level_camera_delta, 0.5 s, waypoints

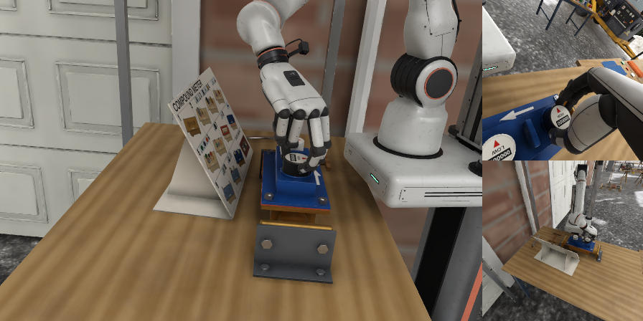R 136 337 805, 0 100 0, 54 0 -84, 48, tips 21 32 176, 35 102 178, 9 102 178, -14 61 80, -31 59 72. Base. Camera 516, 2 40 92, 100 -6 0

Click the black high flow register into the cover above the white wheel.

R500502500500500500485t504536489i497481495m499481494r500500500l501499501 B500500500
